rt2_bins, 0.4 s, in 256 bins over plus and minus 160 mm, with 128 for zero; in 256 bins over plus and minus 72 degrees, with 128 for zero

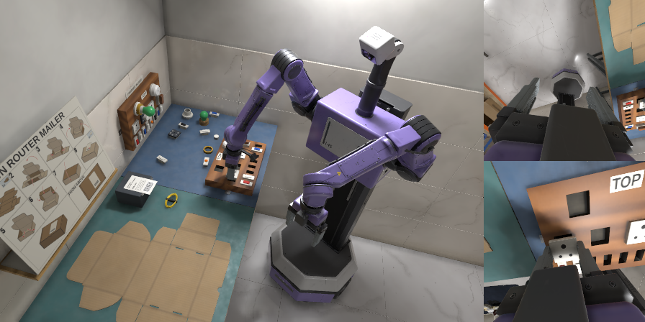R 413 -318 77, 0 0 -100, -84 -54 0, 49. L 554 141 273, 0 0 -100, 0 -100 0, 94. Base. Camera 1171 415 1162, -54 -48 -69, -72 69 7

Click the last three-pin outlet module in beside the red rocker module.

0 128 128 126 128 128 128 150 128 128 128 128 128 128 0 128 128 128
